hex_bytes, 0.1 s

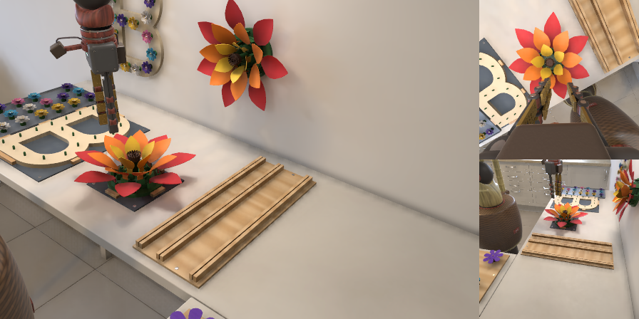R -256 456 913, 4 100 2, 41 0 -91, 37. Base. Camera 647, 3 51 86, 100 -6 0

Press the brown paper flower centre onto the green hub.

7E680F7DD8057DC7FFB8C800800800
